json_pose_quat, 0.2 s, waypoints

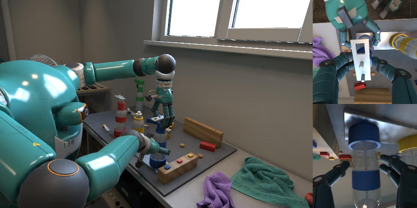R 463 77 97, 37 77 -53, -90 43 0, 64, tips 0 -41 145, 12 40 147, -12 40 146. L 464 86 209, 2 -2 -100, -64 77 -2, 26, tips 0 22 145, 12 -21 146, -12 -23 147. Base. Camera 469 -603 510, -4 95 -31, 99 7 8
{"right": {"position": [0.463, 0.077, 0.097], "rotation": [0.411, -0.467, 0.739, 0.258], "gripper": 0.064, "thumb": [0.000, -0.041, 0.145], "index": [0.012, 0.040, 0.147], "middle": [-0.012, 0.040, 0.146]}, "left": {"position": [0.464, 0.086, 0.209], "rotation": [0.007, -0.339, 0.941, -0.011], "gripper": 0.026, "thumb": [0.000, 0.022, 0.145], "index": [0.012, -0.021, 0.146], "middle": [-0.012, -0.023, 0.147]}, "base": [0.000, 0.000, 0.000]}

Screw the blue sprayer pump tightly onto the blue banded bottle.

{"right": {"position": [0.463, 0.078, 0.097], "middle": [-0.012, 0.039, 0.146]}, "left": {"position": [0.463, 0.086, 0.210], "rotation": [0.011, -0.561, 0.828, -0.005], "gripper": 0.011, "thumb": [0.000, -0.008, 0.130], "index": [0.012, 0.001, 0.137], "middle": [-0.012, 0.005, 0.135]}}
